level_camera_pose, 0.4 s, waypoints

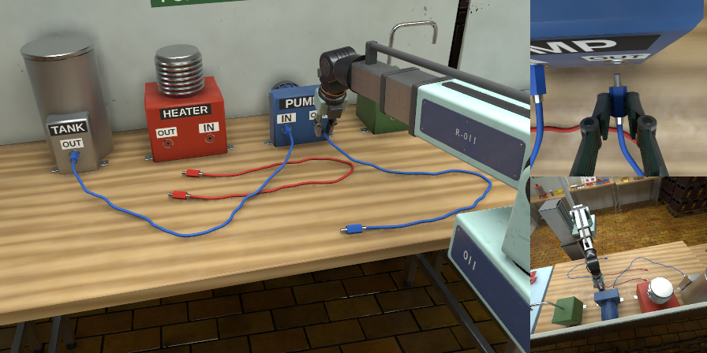R 141 619 1226, -8 92 37, 98 0 21, 18. Base. Camera 684, -1 53 85, 100 2 0
R535655556492592537598500521018 B500500500

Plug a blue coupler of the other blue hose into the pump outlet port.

R534655562492592537598500521000
